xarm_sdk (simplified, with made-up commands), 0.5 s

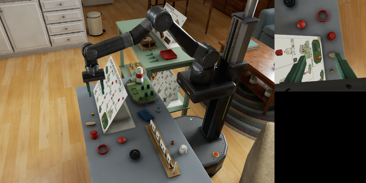R 747 69 999, 1 32 -95, 100 -5 0, 57. Base. Camera 815 984 1739, -24 -74 -63, -95 31 -1
arm.set_servo_cartesian([746.6, 69.0, 999.1, -179.7, -18.4, 86.9])
arm.set_gripper_position(440)
base.move(0.0, 0.0, 0.0)

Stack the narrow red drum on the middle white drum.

arm.set_servo_cartesian([795.9, 127.0, 897.3, -180.0, -20.6, 78.2])
base.move(0.1, 0.0, 0.0)
